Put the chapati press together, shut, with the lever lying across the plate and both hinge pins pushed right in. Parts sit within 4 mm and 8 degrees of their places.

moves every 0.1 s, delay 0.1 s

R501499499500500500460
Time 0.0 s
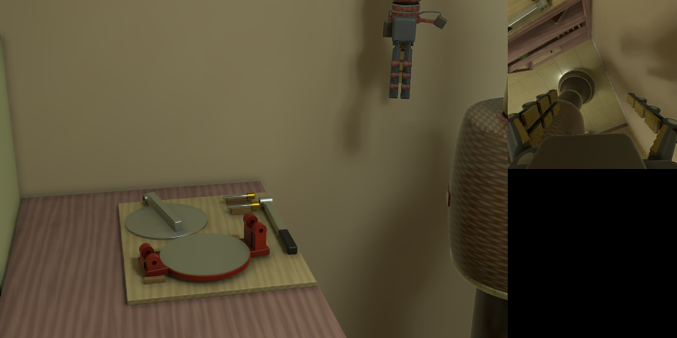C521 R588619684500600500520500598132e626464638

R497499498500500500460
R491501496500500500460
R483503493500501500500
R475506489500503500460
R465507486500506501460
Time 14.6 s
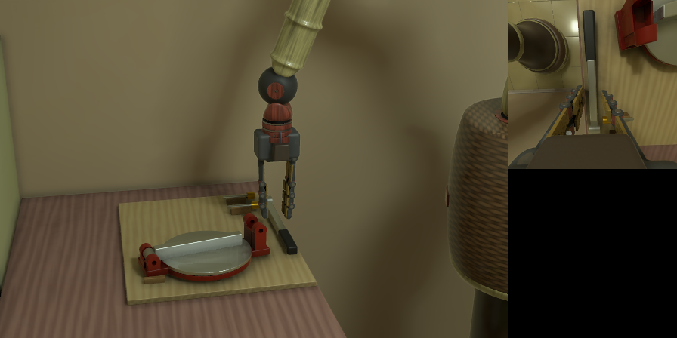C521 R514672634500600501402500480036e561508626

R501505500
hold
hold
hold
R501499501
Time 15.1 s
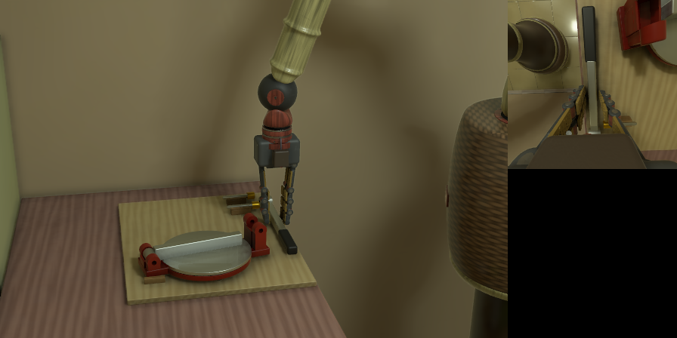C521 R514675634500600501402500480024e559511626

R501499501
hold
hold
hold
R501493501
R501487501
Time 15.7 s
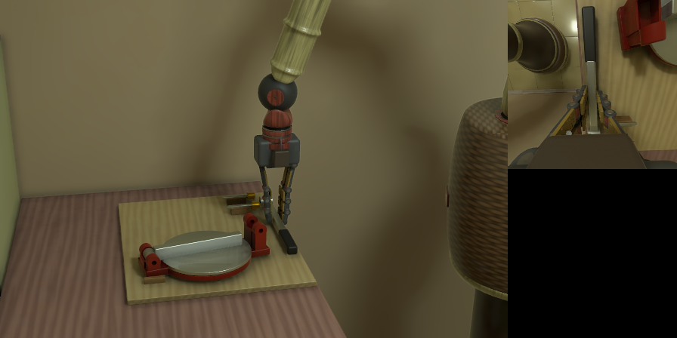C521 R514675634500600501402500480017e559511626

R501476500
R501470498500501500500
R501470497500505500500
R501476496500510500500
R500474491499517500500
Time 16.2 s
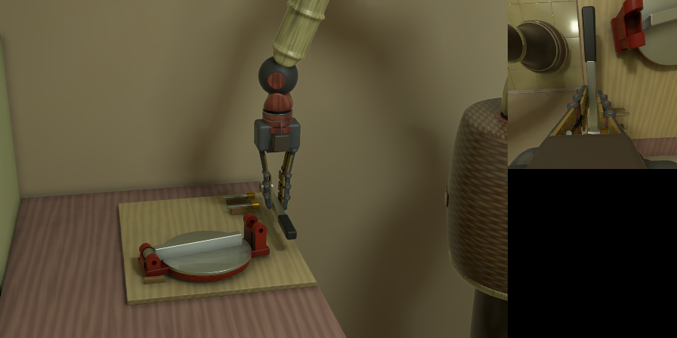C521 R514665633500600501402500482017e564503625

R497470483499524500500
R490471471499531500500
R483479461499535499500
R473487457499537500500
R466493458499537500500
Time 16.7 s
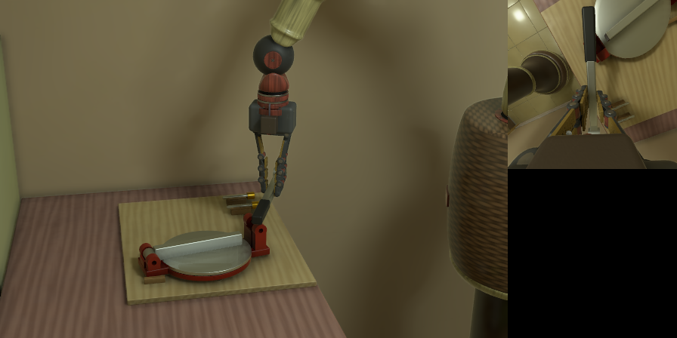C521 R509652619500600501406500534017e567496615

R463496463499537500500
R463496467499535501500
R468497471499531501500
R474497475499527501500
R480497481499521501500
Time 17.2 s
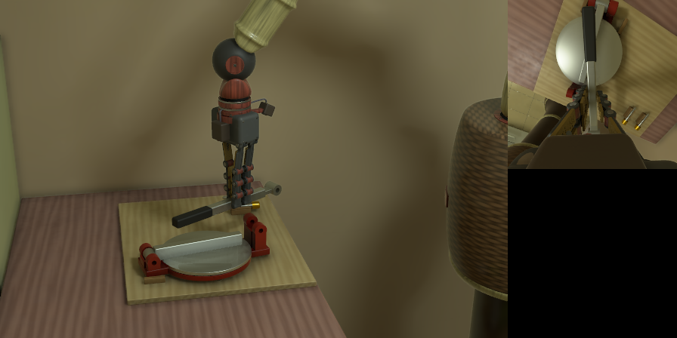C521 R492651603501600501438500579017e560502607

R485497484499516502500
R489498487499510501500
R490499489499506501500
R490501488
R490503487
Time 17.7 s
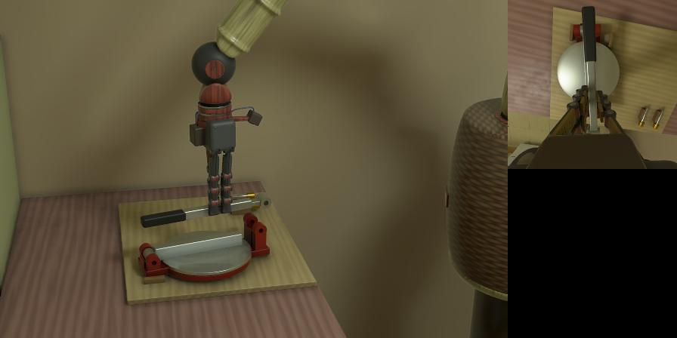C521 R483651594501600500460500592017e557507603

R494503490
R497502495
hold
hold
hold
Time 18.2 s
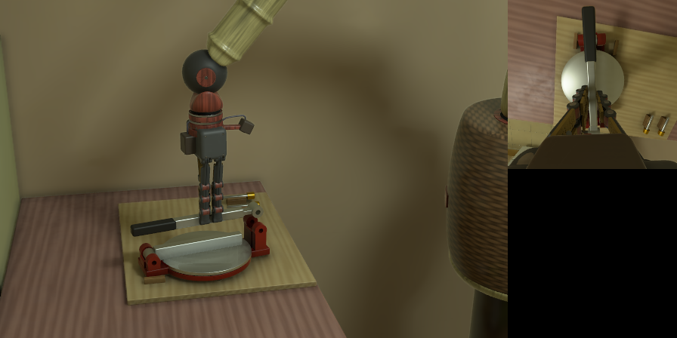C521 R480654590500600500461500592017e555510601

R501499501
R501501501
R501502501
R501501501
R502500501
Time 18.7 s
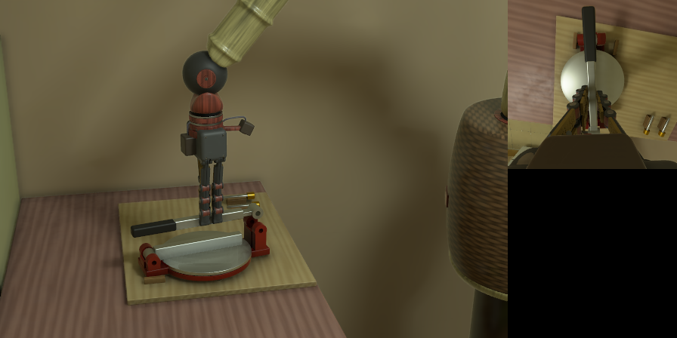C521 R480655590500600500461500592017e554511601

R502500501
R502501501
R501502501
R501501501
hold
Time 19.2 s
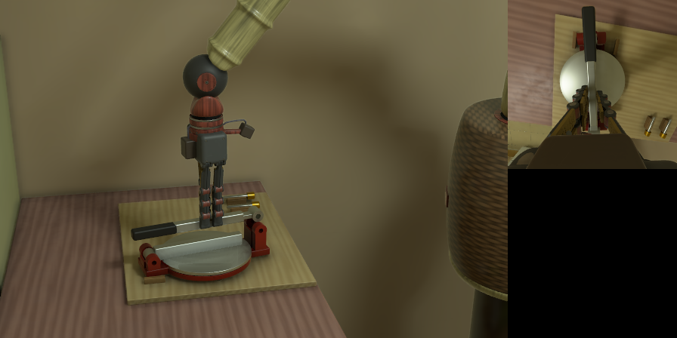C521 R480656590500600500461500592017e554512601

hold
hold
R502502501
R501507501
R501510501
R500508500
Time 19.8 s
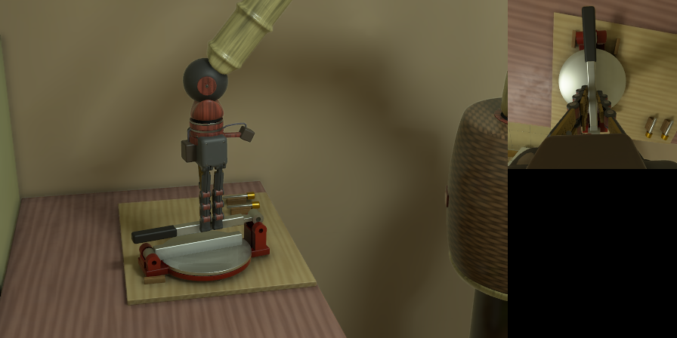C521 R480659590500600500461500592017e553514600

R502506501
R502504501500500500510
R502500501500500500509
hold
hold
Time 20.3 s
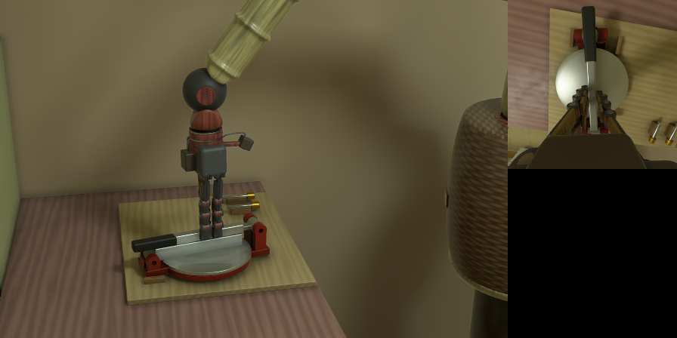C521 R480662590501600500461500592017e551516600

hold
hold
hold
hold
R502492501500500501506
R502485502
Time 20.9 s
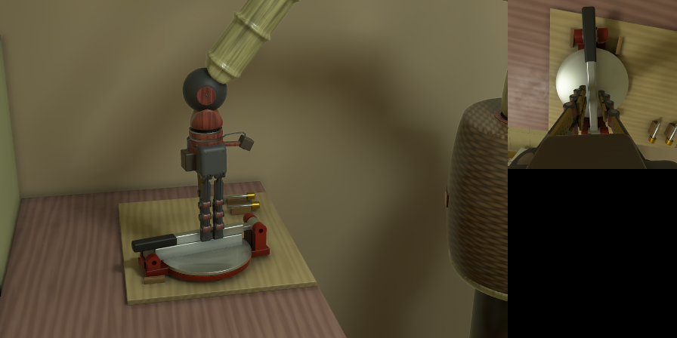C521 R480662590500600500461500592026e551516600

R505475508500501500500
R510472518500503500500
R515479534500504500500
R522492548500504500500
R525504554500504499500
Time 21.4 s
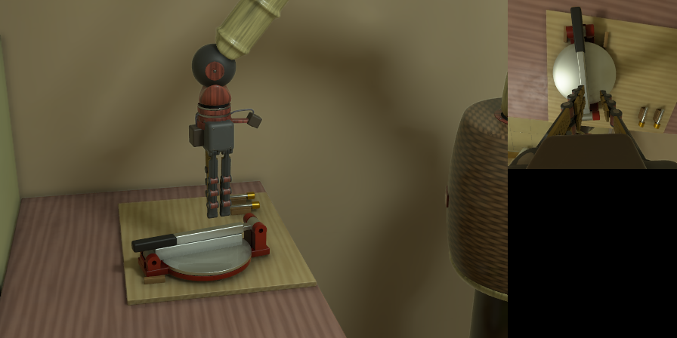C521 R484653600500600500465500593032e556507604

R524509554500504500500
R524513553500505499500
R524512553501505500500
R525512553501504500500
R525511552501504500500
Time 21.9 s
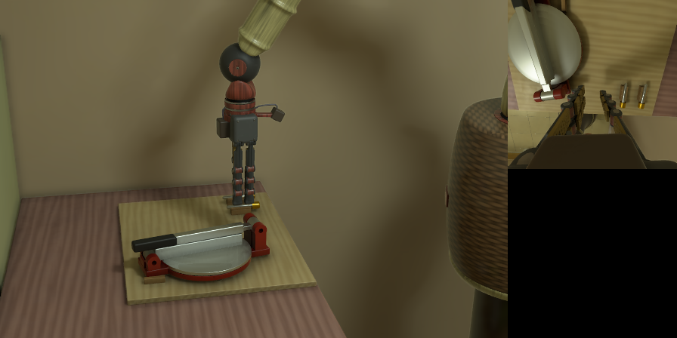C521 R497659629500600500473500596032e560505623

R523512548500504500500
R519511542501504500500
R515511533
R511510524501501500500
R507508513
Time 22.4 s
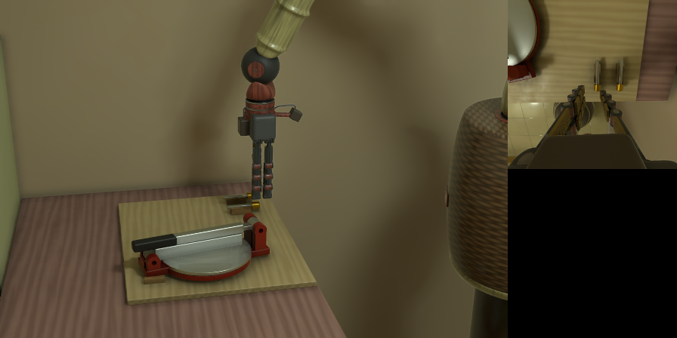C521 R506665648500600500477500597032e562507633

R504505506
R502502502
hold
R501498500500501500500
hold
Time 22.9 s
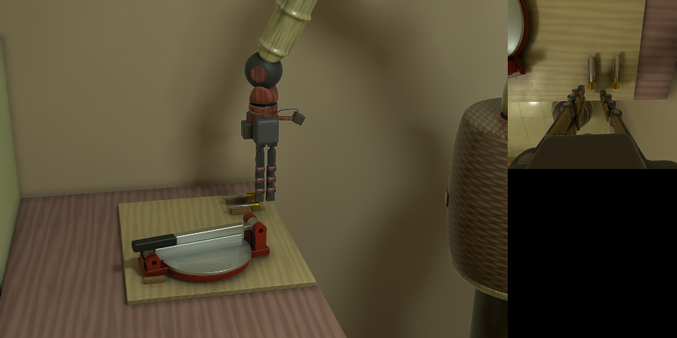C521 R507667650500600500478500598032e561509636

R501498500500500500500
hold
hold
R501499500
R500499500
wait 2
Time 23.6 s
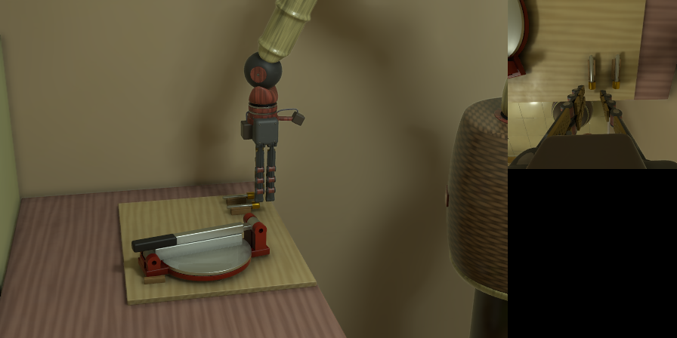C521 R507668650500600500478500598032e561509636

hold
R501501500
R501505500
R500510500
R500511500
R501510500
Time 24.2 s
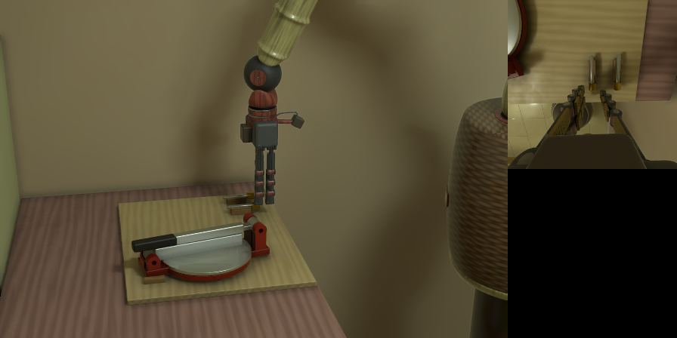C521 R507670650500600500478500598032e560511636

R502507500
R501503501
R501501501
hold
hold
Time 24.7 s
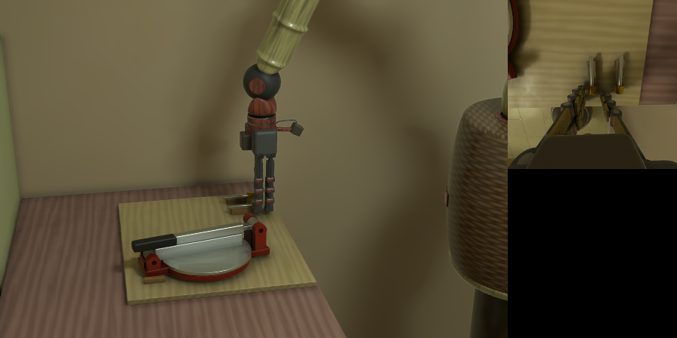C521 R507674650500600500478500598032e558514637

hold
R501499500500499500468
hold
hold
Re494500503
hold
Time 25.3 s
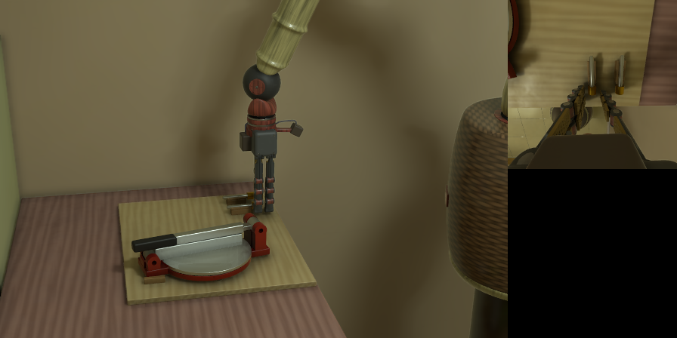C521 R507674650500600500477500597031e558514637

hold
hold
hold
hold
hold
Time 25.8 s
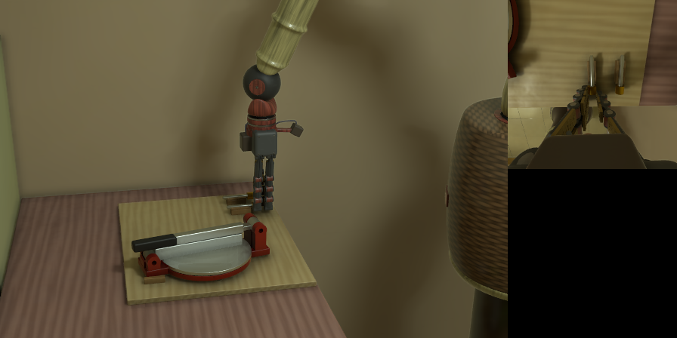C521 R507674650500600500477500597015e558514637

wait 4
R501491500
R502485499500501500500
R502482493500504500500
R505485484500507500500
R507486472500512500500
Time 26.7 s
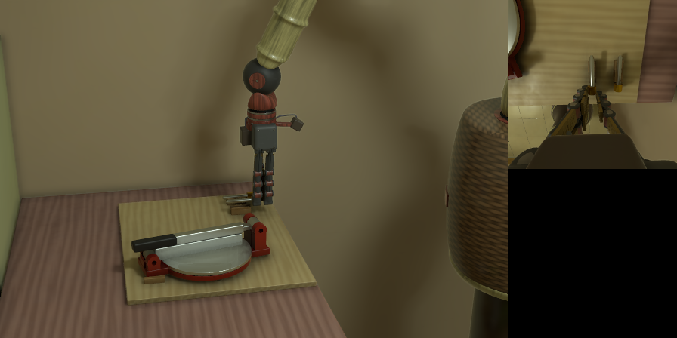C521 R507670649500600500479500598015e559511636

R509487463500517500500
R512488459500520500500
R514489458499520500500
R516490459499520500500
R516490460499521500500
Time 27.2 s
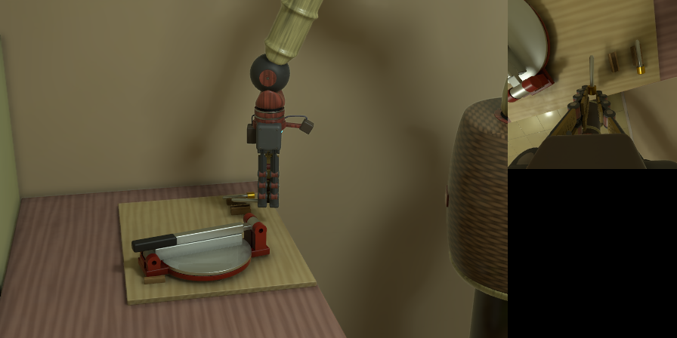C521 R511664631500600501508499600015e563504624

R514490459499521499500
R512489458499520500500
R508489457499520500500
R505489457499521500500
R502489457499521499500
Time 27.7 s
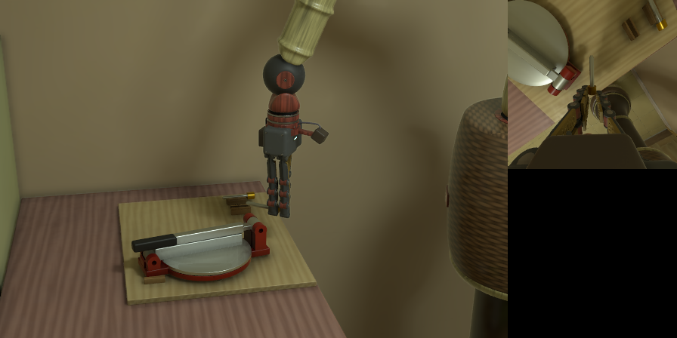C521 R517660609500600501543499590015e567498611

R499488458499520500500
R497489458499520500500
R496489457499521500500
R496490457499521500500
R497493459499520500500
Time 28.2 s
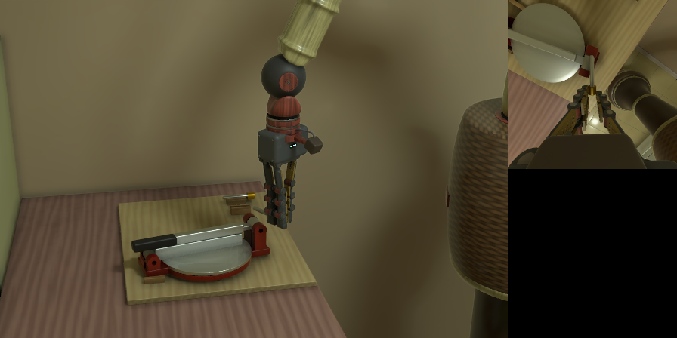C521 R516655587501600500573499569015e569496598

R500505467499518500500
R501517478499516500500
R501520490499512500500
R500515498499507501500
R501509501
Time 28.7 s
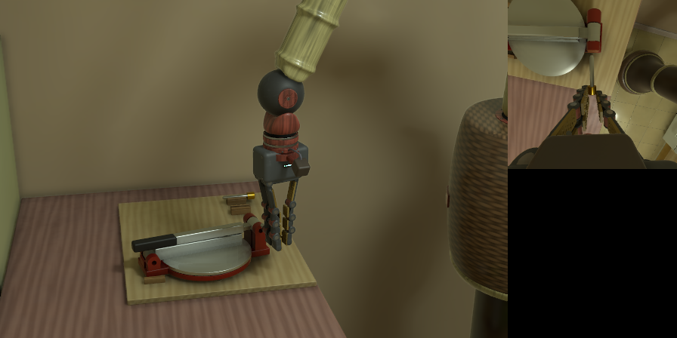C521 R514660572501600500590499544015e567501589

R502506502
R502503501
R501501501
hold
hold
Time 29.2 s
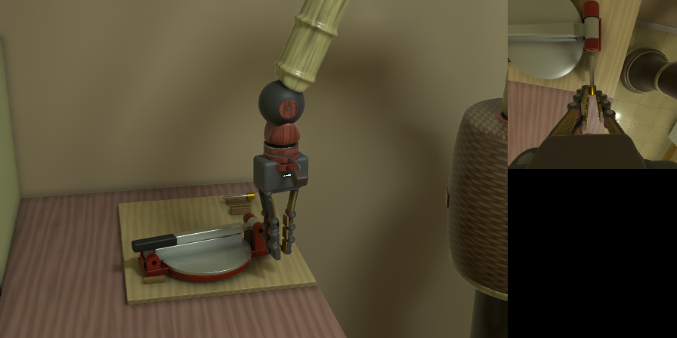C521 R514663572500600499591500542015e565503588

hold
R501498501
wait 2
R501498503
R500497505
R499497507
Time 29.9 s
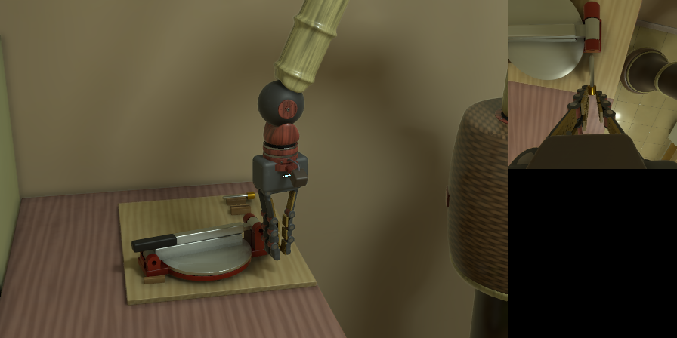C521 R514663573500600499591500542015e565503589

R498497508501500500500
R498498509
R498498508
R499498505
hold
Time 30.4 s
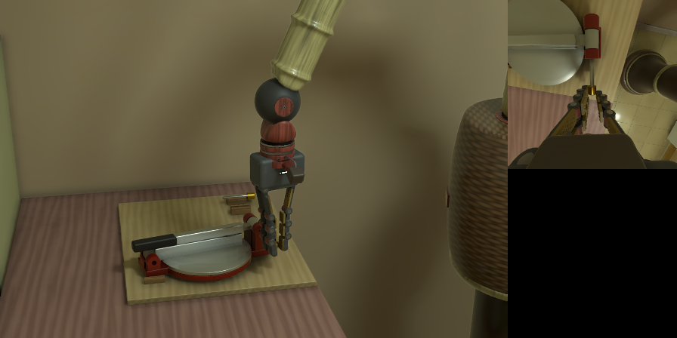C521 R513663576501600500591499542015e564504590

R500498503
hold
R500498504
R498499508
R496499512
R494499517
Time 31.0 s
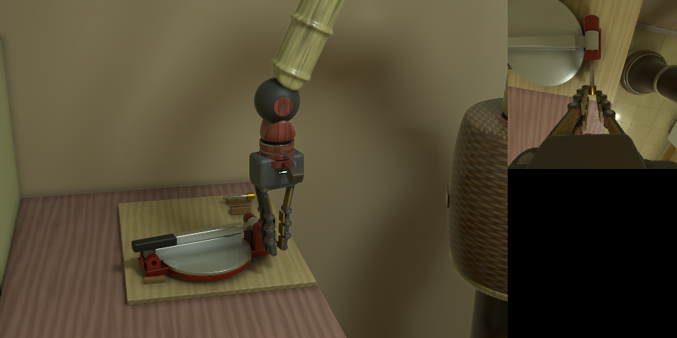C521 R512663577501600500591499542015e564504592

R493498520
R492498521
R492498521
R493498519
R494498516
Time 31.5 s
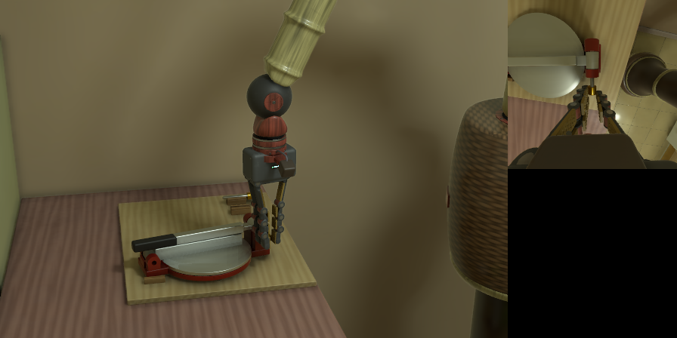C521 R509663585501600499591499542015e562504597

R496499512
R497499509
hold
hold
hold
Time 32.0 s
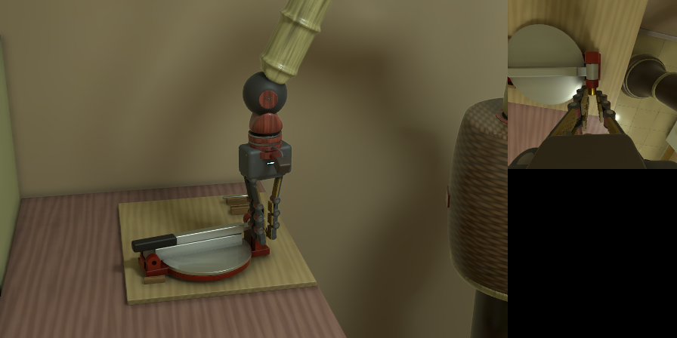C521 R508663588501600499591499542015e561505599

R500498503
R501498500501499501510
hold
R501498500
hold
